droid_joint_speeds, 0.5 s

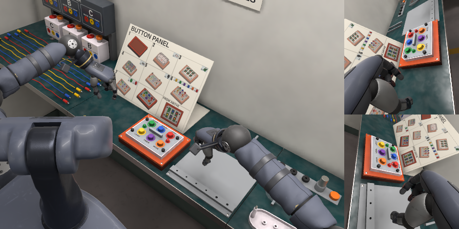R joints 91 48 -82 115 82 -58 19, 505 -76 977, 5 7 -100, 62 78 9, 25, tips 15 19 125, 15 74 125, 6 44 74, -10 40 66, -21 39 59. L joints 89 64 -80 76 122 -75 -57, 567 349 977, 3 -8 -100, -37 92 -9, 25, tips 15 -19 124, 15 -74 126, 6 -43 74, -10 -40 66, -21 -39 59. Torso joints 611. Camera -136 -293 1724, 67 34 -66, 51 -86 6

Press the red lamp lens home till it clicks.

done
